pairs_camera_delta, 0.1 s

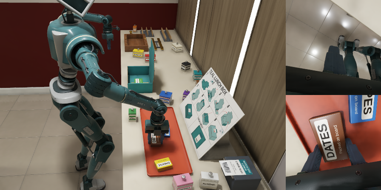R 62 229 1164, -4 83 55, 100 2 5, 49. L -256 -360 1787, -1 83 56, 40 52 -76, 0. Base. Camera 1678, 2 -83 -56

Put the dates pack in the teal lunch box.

R: position x=+2 y=-23 z=-15 rotation rx=+0.0 ry=+0.0 rz=-0.1 grip=-10 | L: position x=+0 y=+0 z=+0 | base forward=+0 left=+0 turn_left=+0.0
